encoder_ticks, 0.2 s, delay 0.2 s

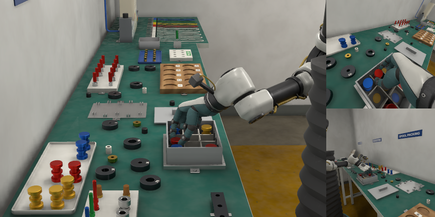R joints -28 18 113 -30 -72 119, 286 -415 53, 44 -6 -90, -7 -100 4, 17, tips 14 25 124, 15 69 125, 6 45 63, -10 43 56, -22 42 51. Torso joints 434. Base. Camera 877 531 551, -47 -81 -35, -86 50 0
1729,2247,3334,1701,1225,3403,17,14,25,124,15,69,125,6,45,63,-10,43,56,-22,42,51,434,0,0,2048

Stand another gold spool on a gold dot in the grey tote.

1838,2237,3369,1749,1135,3253,18,14,25,124,15,69,125,6,43,69,-10,41,60,-21,40,54,434,0,0,2048
